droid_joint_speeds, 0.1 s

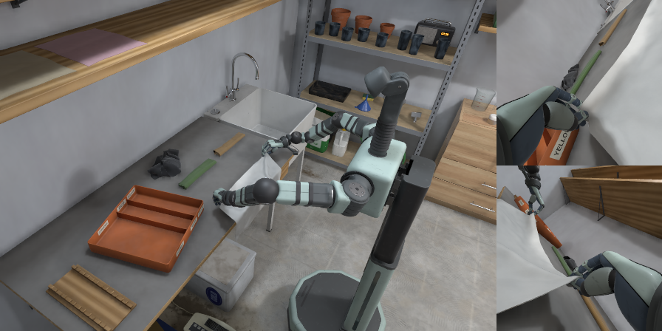R joints 79 41 40 59 -50 -21 -75, 626 -216 913, 43 50 -75, 48 57 66, 0, tips 14 40 102, 18 46 105, 3 40 106, -11 38 102. L joints 105 37 30 89 -7 16 -61, 625 207 906, 27 -11 -96, -89 35 -29, 0, tips 15 -41 102, 20 -49 106, 4 -34 102, -10 -38 102. Torso joints 788. Base. Camera -43 1147 2039, 38 -68 -62, -86 -51 3

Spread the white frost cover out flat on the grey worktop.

[-0.59, -0.37, 0.55, -1.15, -0.13, -0.60, 0.33, 1.00, 0.000, 0.000, 0.000, 0.000, 0.000, 0.000, 0.000, 0.000, 0.000, 0.000, 0.000, 0.000, -0.24, -0.17, 0.05, -0.40, -0.05, -0.12, 0.09, 1.00, 0.000, 0.000, 0.000, 0.000, 0.000, 0.000, 0.000, 0.000, 0.000, 0.000, 0.000, 0.000, 0.001, 0.000, 0.000, 0.00]
